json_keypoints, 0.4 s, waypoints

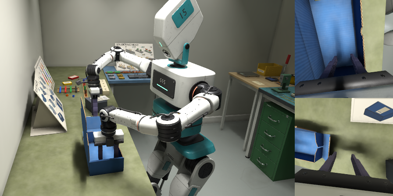R 403 -284 916, 3 15 -99, -19 -97 -15, 60. L 458 77 835, 0 -1 -100, -98 18 0, 55. Base. Camera 819 1014 1564, -47 -80 -36, -87 48 6
{"right": {"points": [400.0, -302.1, 1034.2, 410.6, -245.5, 921.5, 395.4, -323.5, 909.5]}, "left": {"points": [458.1, 78.5, 954.8, 420.8, 84.2, 834.9, 494.5, 70.8, 834.8]}, "base": [0.0, 0.0, 0.000]}

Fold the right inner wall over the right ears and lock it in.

{"right": {"points": [406.1, -276.8, 1026.2, 419.9, -203.0, 924.3, 405.4, -278.1, 899.6]}, "left": {"points": [458.5, 80.1, 942.8, 418.7, 85.9, 823.6, 493.0, 72.4, 822.1]}, "base": [0.0, -0.1, 0.000]}
